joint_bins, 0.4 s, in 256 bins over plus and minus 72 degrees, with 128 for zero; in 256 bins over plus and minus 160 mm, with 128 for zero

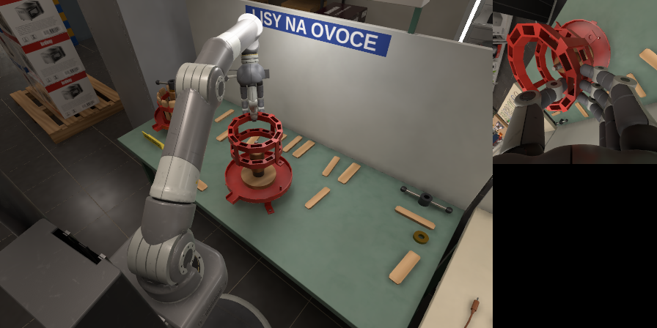R joints -13 48 2 50 -57 132 -67, 655 107 308, -34 -22 -91, 77 49 -41, 18, tips 0 -23 177, 30 17 178, 0 18 178, -30 16 177. Torso joints 725. Base. Camera -100 -361 926, 59 41 -70, 51 -86 -7

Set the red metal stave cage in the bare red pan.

131 131 134 139 138 106 146 5 128 128 128 128 128 128 128 128 128 128 128 128 127 128 128 128
